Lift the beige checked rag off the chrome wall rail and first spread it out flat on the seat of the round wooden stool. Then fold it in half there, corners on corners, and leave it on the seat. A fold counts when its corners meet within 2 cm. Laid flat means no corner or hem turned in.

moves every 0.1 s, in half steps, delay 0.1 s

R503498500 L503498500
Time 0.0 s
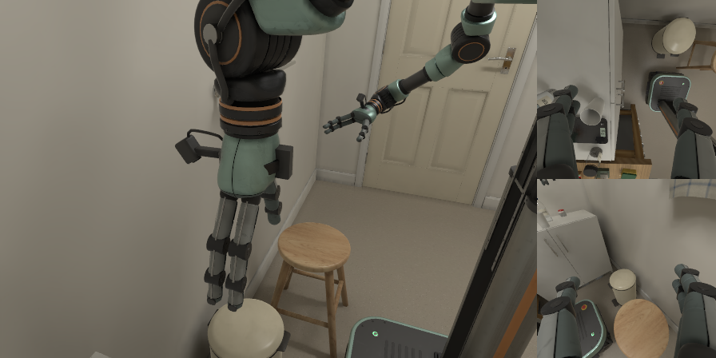C527 R567602531427538444441505581126t500425646i512574647m488574647e649527520 L496567334500600500535500594126t500575645i512426647m488426647e554467297

R503502500 L503502500e500504500
R503512500e500514500 L503512500e498512501
R500526500e497528500 L503524500e498524501
R500538500e497538500 L502536499e506548498
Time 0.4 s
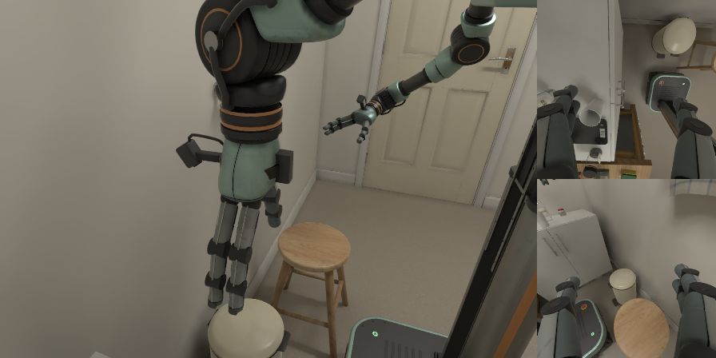C527 R567604531427538444441505581126t500425646i512574647m488574647e650528520 L496569334500600500535500594126t500575645i512426647m488426647e554469297

R502550499e493546498 L502550499e526594496
R503552500e490548498 L501554502e528604499
R503548500e493546498 L501550502e517582501
R503544500e497546500 L502544499e503554500
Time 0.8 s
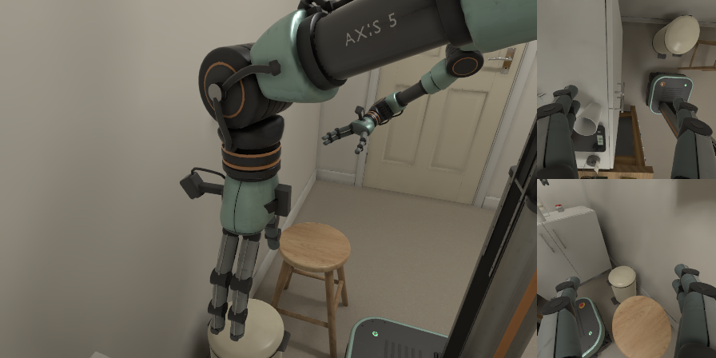C527 R567615531427538444441505581126t500425646i512574647m488574647e648537520 L496579334500600500535500594126t500575645i512426647m488426647e558484296

R502542499e500544500 L502540499e500542500
R500542500e500542500 L503540500e500544500
R503542500e500544500 L503542500e500542500
R503540500e503544500 L501540502e497538500
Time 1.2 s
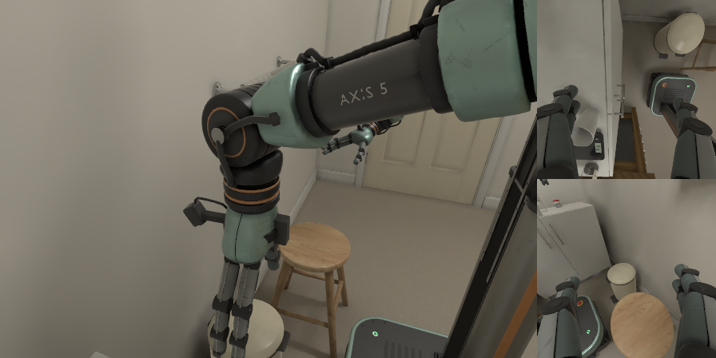C527 R567624531427538444441505581126t500425646i512574647m488574647e648547520 L496588334500600500535500594126t500575645i512426647m488426647e558495296

R503540500e503544500 L503540500e497538500
R500544500e497544500 L503542500e503548500
R500544500e497544500 L503542500e503548500
R502538499e503542500 L500538500e497536500
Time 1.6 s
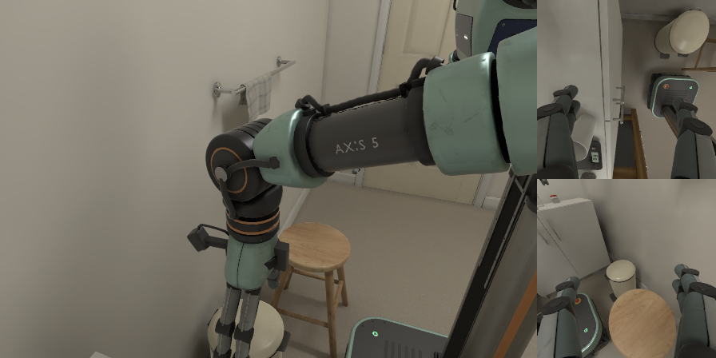C527 R567633531427538444441505581126t500425646i512574647m488574647e648556520 L497597334500600500535500594126t500575645i512426647m488426647e558504296

R503534500e510540502 L503534500e484510500
R503524500e514532504 L503522500e466468503
L503510500e474468504
hold
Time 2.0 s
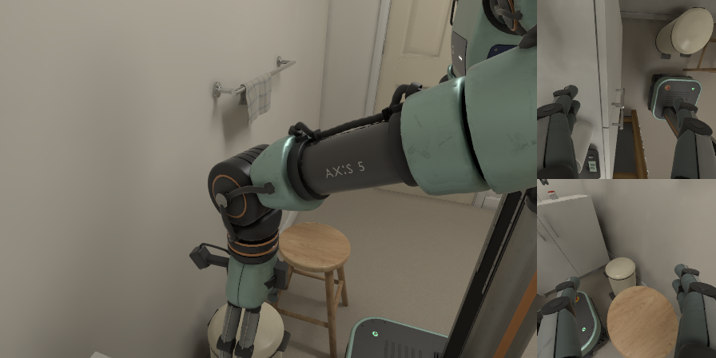C527 R567640531427538444441505581126t500425646i512574647m488574647e649564520 L496604333500600500536500593126t500575645i512426647m488426647e555506296

hold
hold
hold
hold
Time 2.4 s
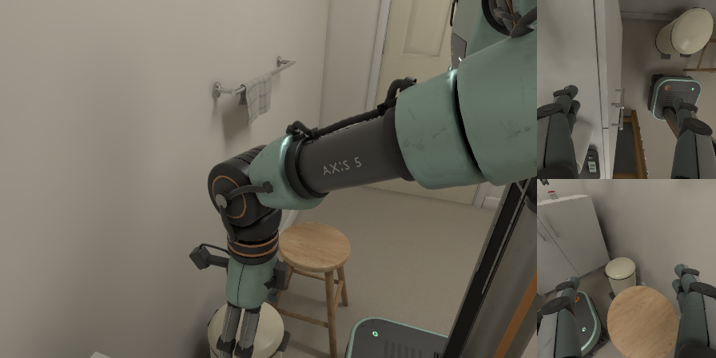C527 R567640531427538444441505581126t500425646i512574647m488574647e650564520 L496604334500600500535500594126t500575645i512426647m488426647e554504297

L500498500
L497500503501504504500
L491502505502508509500
L484504506503514513500
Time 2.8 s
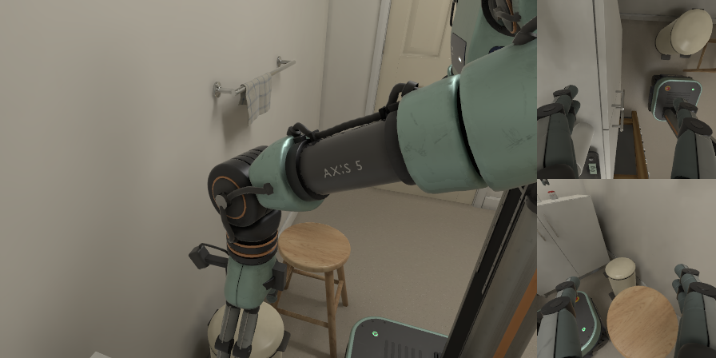C527 R567640531427538444441505581126t500425646i512574647m488574647e650564520 L496604334499600500537500593126t500575645i512426647m488426647e554506297

L477506510503518519500
L471506515503522521500
L465504520504528526500
L460502524504532531500
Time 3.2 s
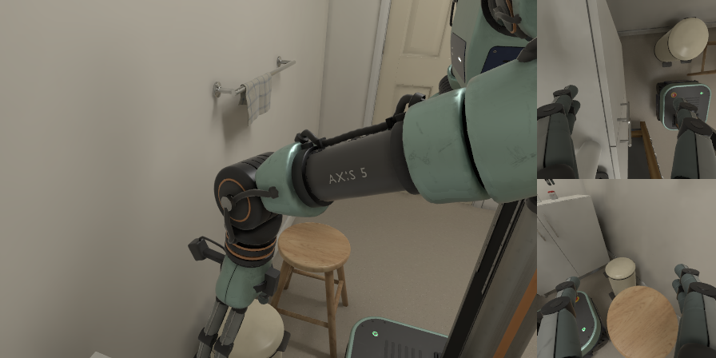C527 R567640531427538444441505581126t500425646i512574647m488574647e650564520 L491605336488599503547503588126t500575645i512426647m488426647e556508296

L456498528503536537500
L453494538503540540500
L450488543501544544500
L451480548498548549500
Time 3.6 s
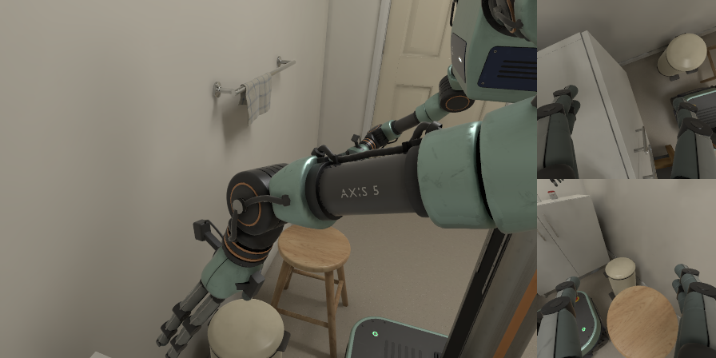C527 R567640531427538444441505581126t500425646i512574647m488574647e650564520 L479605343463592513568518571126t500575645i512426647m488426647e559514296

L454470556496550554500
L459462565495554558500
L464454571493554562500
L471444573490554567500
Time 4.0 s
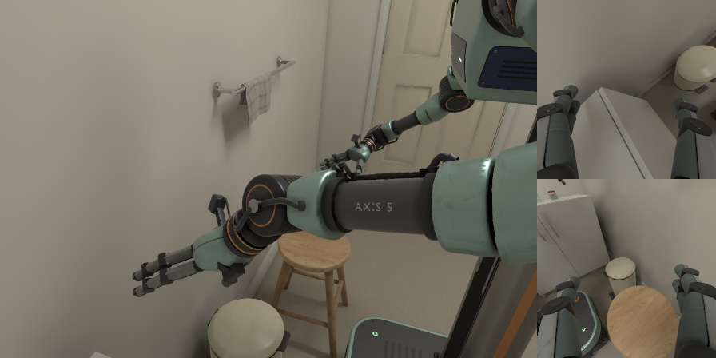C527 R567640531427538444441505581126t500425646i512574647m488574647e650564520 L469598356438573528577548542126t500575645i512426647m488426647e564522297

L479438574487552570500
L485434568485548568500
L491434563485544568500
L502438560484542567500
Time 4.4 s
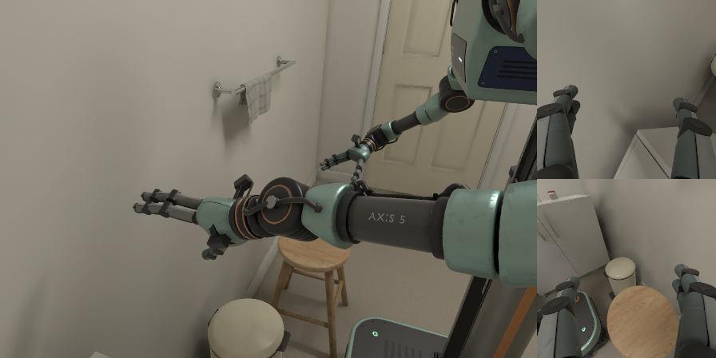C527 R567640531427538444441505581126t500425646i512574647m488574647e650564520 L464585371424543548553584510126t500575645i512426647m488426647e570532299

L514442562483542568500
L527450564480542565500
L538456565479542564500
L549468566477542562500
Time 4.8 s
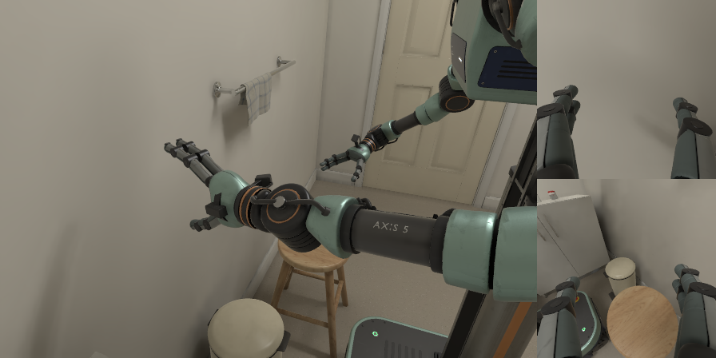C527 R567640531427538444441505581126t500425646i512574647m488574647e650564520 L468573385428514568508599487126t500575645i512426647m488426647e574541304

L557480562477540559500
L561490561478540557500
L567500558476540555500
L569510554475538551500
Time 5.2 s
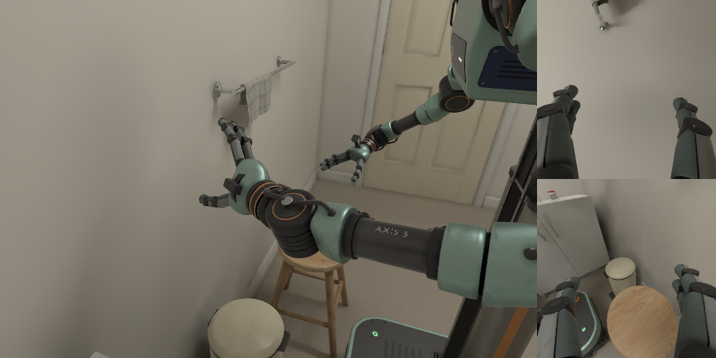C527 R567640531427538444441505581126t500425646i512574647m488574647e650564520 L479569399447500585462589476126t500575645i512426647m488426647e577550310

L569520549475538548500
L565526544477536544500
L561532537478534538500
L557534532479530534500
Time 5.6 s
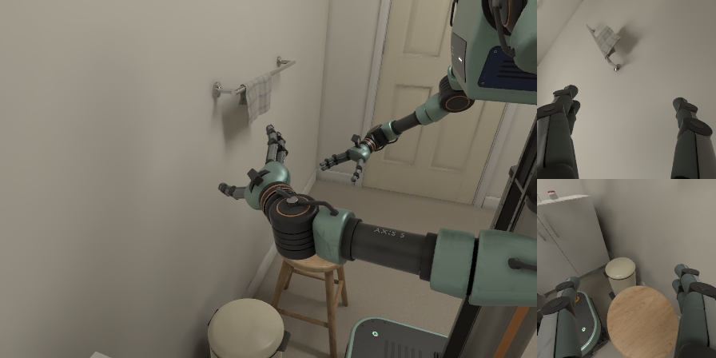C527 R567640531427538444441505581126t500425646i512574647m488574647e650564520 L492573408468501595432569476126t500575645i512426647m488426647e580557316

L553536528479530531500
L548534522481528527500
L540532516483524523500
L537530512485520519500
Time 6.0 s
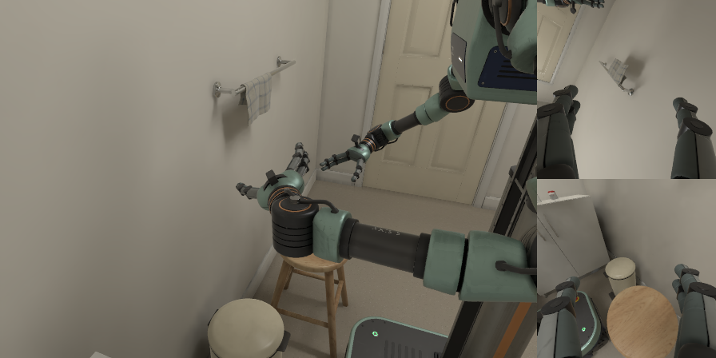C527 R567640531427538444441505581126t500425646i512574647m488574647e650564520 L504582415489511599413547485126t500575645i512426647m488426647e581561322

L532526509488518516500
L525520507491516514500
L518516505492512509500
L513512502492508507500
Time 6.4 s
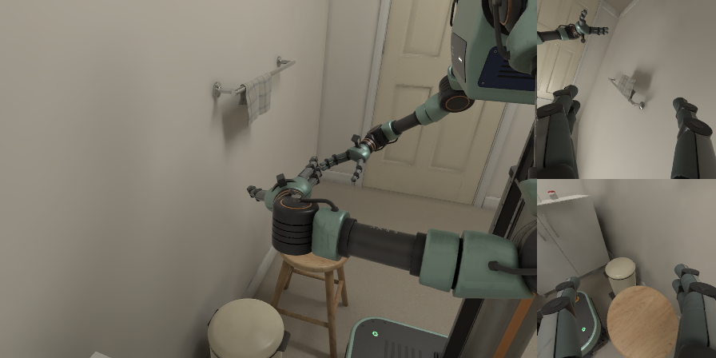C527 R567640531427538444441505581126t500425646i512574647m488574647e650564520 L510587417499519598407536493126t500575645i512426647m488426647e582564325

L508506501
hold
hold
hold
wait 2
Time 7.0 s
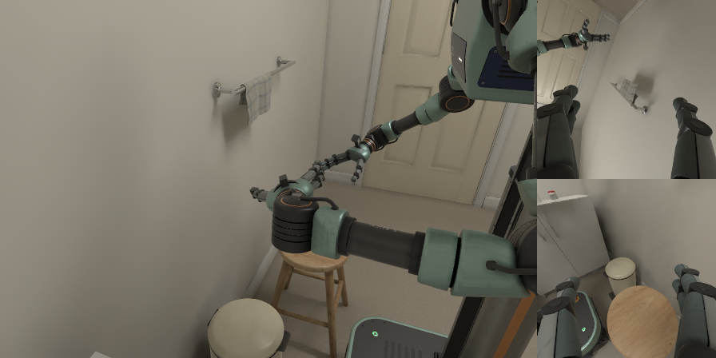C527 R567640531427538444441505581126t500425646i512574647m488574647e650564520 L512589417501521598406534494126t500575645i512426647m488426647e582565326

L503496497
hold
hold
R498496501t500501500i500499500m500499500 Lt500499500i500501500m500501500
R489482509504500502500t500509500i500491500m500491500 Lt500491500i500509500m500509500
